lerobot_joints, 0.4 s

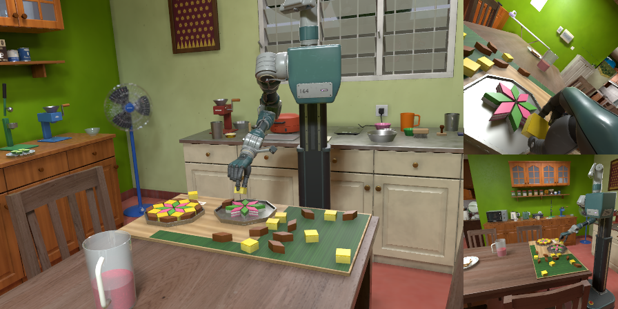R joints -58 7 12 130 -9 -15 25, 254 -261 833, 37 -8 -92, 91 -19 38, 19, tips 15 22 124, 15 68 125, 7 43 71, -10 40 63, -21 40 57. Torso joints 780. Base. Camera 1658 109 1302, -94 -27 -22, -26 96 -6
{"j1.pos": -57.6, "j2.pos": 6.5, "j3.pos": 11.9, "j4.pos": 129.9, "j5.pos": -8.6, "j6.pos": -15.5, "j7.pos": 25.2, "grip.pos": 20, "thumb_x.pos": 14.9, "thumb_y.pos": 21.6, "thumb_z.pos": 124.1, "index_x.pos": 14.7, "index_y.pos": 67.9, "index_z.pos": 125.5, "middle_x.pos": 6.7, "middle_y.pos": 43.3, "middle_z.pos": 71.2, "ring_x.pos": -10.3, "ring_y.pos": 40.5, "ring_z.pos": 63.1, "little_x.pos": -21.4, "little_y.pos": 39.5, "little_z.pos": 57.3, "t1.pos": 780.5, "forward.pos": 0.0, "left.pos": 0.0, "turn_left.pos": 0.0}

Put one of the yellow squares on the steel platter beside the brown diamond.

{"j1.pos": -57.2, "j2.pos": 6.9, "j3.pos": 11.9, "j4.pos": 129.7, "j5.pos": -8.4, "j6.pos": -15.9, "j7.pos": 25.3, "grip.pos": 4, "thumb_x.pos": 15.0, "thumb_y.pos": 24.7, "thumb_z.pos": 123.6, "index_x.pos": 14.9, "index_y.pos": 64.7, "index_z.pos": 124.9, "middle_x.pos": 6.6, "middle_y.pos": 43.3, "middle_z.pos": 71.2, "ring_x.pos": -10.4, "ring_y.pos": 40.6, "ring_z.pos": 62.9, "little_x.pos": -21.0, "little_y.pos": 39.5, "little_z.pos": 57.2, "t1.pos": 780.5, "forward.pos": 0.0, "left.pos": 0.1, "turn_left.pos": 0.0}
